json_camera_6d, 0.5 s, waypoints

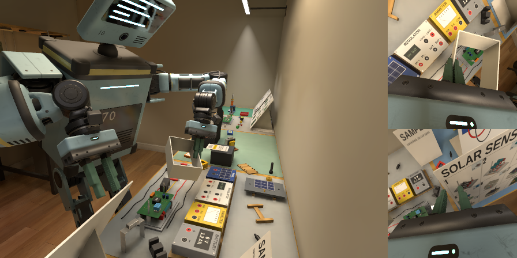R -183 126 466, 40 91 -9, -55 16 -82, 27. L 12 98 812, -15 98 -13, -93 -19 -33, 2. Base. Camera 505, 5 -96 -29
{"right": {"position": [-0.183, 0.126, 0.466], "rotation": [0.731, -0.375, -0.570, -0.553, 0.164, -0.817], "gripper": 0.027}, "left": {"position": [0.012, 0.098, 0.812], "rotation": [0.350, -0.075, -0.934, -0.925, -0.185, -0.332], "gripper": 0.002}, "base": [0.000, 0.000, 0.000]}

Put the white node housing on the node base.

{"right": {"position": [-0.183, 0.126, 0.466], "rotation": [0.731, -0.375, -0.570, -0.553, 0.164, -0.817], "gripper": 0.027}, "left": {"position": [-0.061, 0.135, 0.719], "rotation": [-0.117, -0.378, -0.918, -0.972, -0.146, 0.184], "gripper": 0.000}, "base": [0.000, 0.000, 0.000]}
